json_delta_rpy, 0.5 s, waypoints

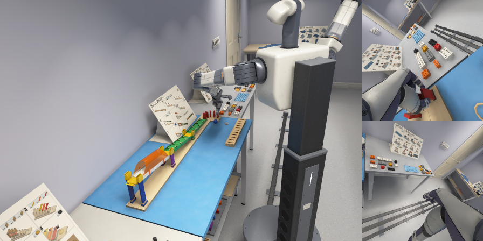R 409 -473 334, 0 0 -100, 100 0 0, 96, tips 15 -12 123, 21 106 124, 4 106 125, -13 107 122, -28 104 102. L 685 70 56, 12 13 -98, -75 67 0, 14, tips 15 -26 124, 15 -64 126, 6 -45 62, -10 -43 56, -22 -42 51. Base. Camera -959 860 842, 87 -26 -42, -33 -94 -9

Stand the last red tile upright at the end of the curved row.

{"right": {"position": {"x": 0.0, "y": -0.1, "z": 0.0}}, "left": {"position": {"x": -0.2, "y": -0.3, "z": -3.5}, "rotation": {"roll": 0.1, "pitch": 0.0, "yaw": 0.0}, "grip": 0.00, "thumb": {"thumb_x": 0.4, "thumb_y": -9.3, "thumb_z": -2.0}, "index": {"index_x": 1.4, "index_y": 9.0, "index_z": -2.0}, "ring": {"ring_x": -0.1, "ring_y": -0.3, "ring_z": -0.1}, "little": {"little_x": 0.4, "little_y": 0.0, "little_z": -0.1}}}
